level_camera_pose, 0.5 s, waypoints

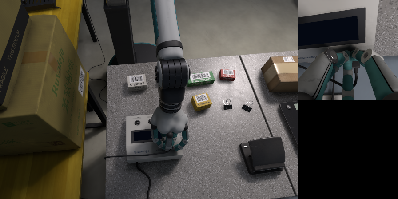R 51 604 159, 0 89 -45, 54 -38 -75, 9, tips 0 -4 145, 7 3 145, 17 19 149, -6 7 147, -10 -3 147. Camera 683, -1 88 47, 100 1 0
R513651290500589455554462425009t500500500i500500500m500500500r500500500l500500500

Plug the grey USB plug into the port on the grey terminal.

R513654291500590456554463425000t500514491i480502486m480476483r514482482l525507483
